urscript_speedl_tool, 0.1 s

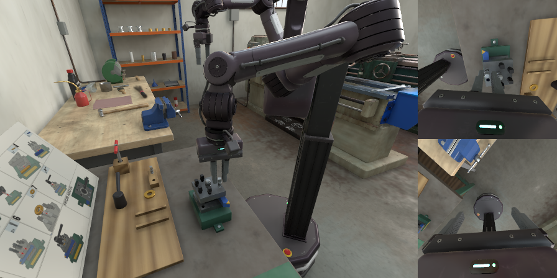R -30 123 1052, 0 100 0, 34 0 94, 110. L 17 358 444, -1 100 0, -98 0 -19, 17. Base. Camera 481, -2 47 88, 100 3 0

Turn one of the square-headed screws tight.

speedl(in_tool([0.000, 0.000, 0.000, 0.00, 0.00, 0.00]), a=5) # right
rq_move(0) # right
speedl(in_tool([-0.005, -0.002, 0.000, -0.01, 0.00, -2.23]), a=5) # left
rq_move(216) # left
set_base([0.000, 0.000, 0.00])
